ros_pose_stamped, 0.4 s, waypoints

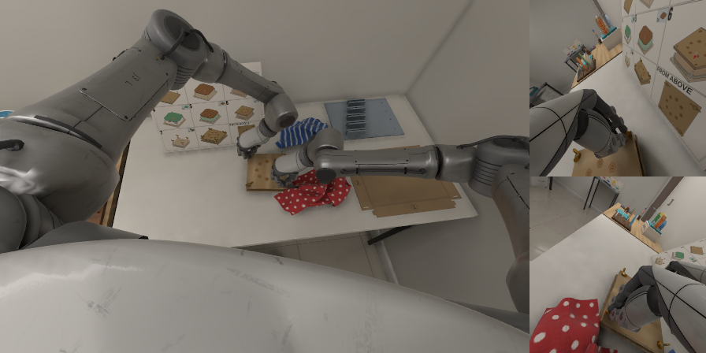R 467 14 53, 0 -1 -100, -13 99 -1, 0, tips 18 45 134, 25 53 134, 10 57 136, -11 47 60. L 562 157 56, 0 0 -100, 40 -91 0, 0, tips 18 -45 132, 26 -60 136, 6 -56 134, -11 -44 66. Base. Camera 120 13 734, 46 9 -88, 19 -98 0
right_pose: {position: {x: 0.4668, y: 0.0141, z: 0.0531}, orientation: {x: -0.067, y: 0.998, z: -0.003, w: 0.001}}
right_gripper: {position: 0.0000}
right_thumb: {thumb_x: 0.0177, thumb_y: 0.0451, thumb_z: 0.1335}
right_index: {index_x: 0.0251, index_y: 0.0528, index_z: 0.1344}
right_middle: {middle_x: 0.0098, middle_y: 0.0575, middle_z: 0.1355}
right_ring: {ring_x: -0.0112, ring_y: 0.0466, ring_z: 0.0605}
left_pose: {position: {x: 0.5621, y: 0.1569, z: 0.0563}, orientation: {x: -0.978, y: -0.207, z: 0.000, w: 0.000}}
left_gripper: {position: 0.0000}
left_thumb: {thumb_x: 0.0178, thumb_y: -0.0450, thumb_z: 0.1322}
left_index: {index_x: 0.0262, index_y: -0.0600, index_z: 0.1363}
left_middle: {middle_x: 0.0060, middle_y: -0.0559, middle_z: 0.1345}
left_ring: {ring_x: -0.0105, ring_y: -0.0445, ring_z: 0.0657}
base: {forward: 0.0000, left: 0.0000, turn_left: 0.000}

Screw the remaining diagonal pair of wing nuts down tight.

right_pose: {position: {x: 0.4669, y: 0.0142, z: 0.0510}, orientation: {x: -0.060, y: 0.998, z: 0.001, w: -0.001}}
right_thumb: {thumb_x: 0.0207, thumb_y: 0.0723, thumb_z: 0.1193}
right_index: {index_x: 0.0218, index_y: 0.0415, index_z: 0.1292}
right_middle: {middle_x: 0.0050, middle_y: 0.0424, middle_z: 0.1268}
right_ring: {ring_x: -0.0112, ring_y: 0.0468, ring_z: 0.0614}
left_pose: {position: {x: 0.5644, y: 0.1553, z: 0.0683}, orientation: {x: -0.888, y: -0.460, z: 0.000, w: 0.001}}
left_gripper: {position: 0.0127}
left_thumb: {thumb_x: 0.0162, thumb_y: -0.0346, thumb_z: 0.1332}
left_index: {index_x: 0.0261, index_y: -0.0683, index_z: 0.1352}
left_middle: {middle_x: 0.0063, middle_y: -0.0659, middle_z: 0.1343}
left_ring: {ring_x: -0.0105, ring_y: -0.0435, ring_z: 0.0688}
